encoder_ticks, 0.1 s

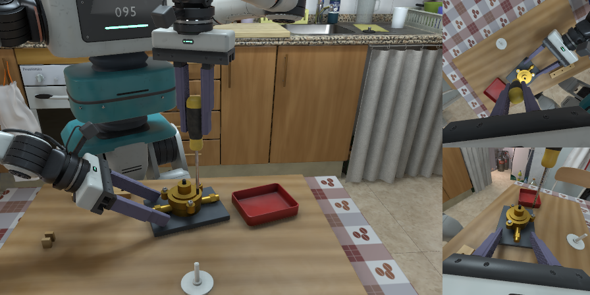R joints 70 56 -100 111 -68 25 -54, 415 -54 43, 13 79 -60, 99 -16 0, 76. L joints 98 13 -80 84 96 -102 26, 463 17 227, 1 0 -100, -72 -69 0, 28. Torso joints 312. Base. Camera 1007 -244 484, -77 45 -45, 50 87 0
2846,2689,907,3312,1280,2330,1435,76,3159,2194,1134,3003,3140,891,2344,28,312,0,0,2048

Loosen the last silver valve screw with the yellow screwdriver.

2849,2684,895,3308,1265,2331,1446,76,3165,2228,1128,3045,3153,892,2052,0,312,0,0,2048
